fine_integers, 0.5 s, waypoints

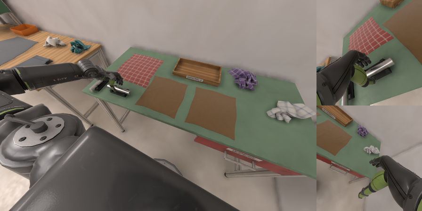R 290 -421 1117, 0 0 -100, 100 0 0, 96, tips 15 -12 123, 21 106 124, 4 106 125, -13 107 122, -28 104 102. L 393 490 908, -1 0 -100, -99 -13 1, 48, tips 15 -15 125, 21 -78 125, 4 -78 125, -13 -79 122, -28 -81 109. Base. Head 28 55. Camera 83 34 1392, 51 27 -82, 47 -88 0
29021,-42100,111689,-22214,-22214,-12,9600,1493,-1202,12307,2112,10563,12425,394,10632,12533,-1256,10667,12163,-2816,10435,10223,39252,49039,90769,23565,-20704,-80,4792,1500,-1531,12458,2080,-7833,12541,390,-7811,12515,-1264,-7869,12171,-2777,-8076,10947,0,0,0,4871,9610

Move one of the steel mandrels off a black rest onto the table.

29012,-42101,111690,-22210,-22210,-12,9600,1492,-1200,12307,2112,10562,12425,393,10631,12533,-1256,10665,12164,-2816,10434,10224,39274,49158,89179,23565,-20703,-80,4834,1516,-1484,12463,2076,-7853,12543,396,-7750,12518,-1261,-7858,12176,-2784,-8093,10946,0,0,0,4875,9605
